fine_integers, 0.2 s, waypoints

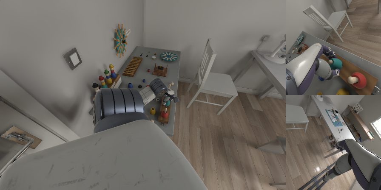R 621 66 1240, 0 0 -100, 100 0 0, 96, tips 15 -12 123, 21 106 124, 4 106 125, -13 107 122, -28 104 102. L 378 443 864, 0 0 -100, -91 -42 0, 34, tips 15 -22 124, 24 -70 125, 6 -71 125, -10 -43 56, -22 -41 51. Base. Head 71 48. Camera 76 74 1435, 22 63 -75, 94 -33 0
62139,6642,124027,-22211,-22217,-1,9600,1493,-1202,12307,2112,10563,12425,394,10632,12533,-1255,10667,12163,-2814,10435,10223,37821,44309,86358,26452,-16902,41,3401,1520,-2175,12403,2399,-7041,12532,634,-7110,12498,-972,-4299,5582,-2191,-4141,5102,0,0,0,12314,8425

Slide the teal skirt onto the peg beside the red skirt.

62144,6645,124021,-22208,-22224,-2,9600,1492,-1200,12307,2112,10562,12425,393,10631,12533,-1256,10666,12164,-2815,10434,10224,37791,44217,83958,26476,-16907,52,1957,1720,-3675,12103,2274,-6316,12371,617,-6355,12267,-985,-4236,5594,-2159,-4142,5101,15,-12,0,12312,8424
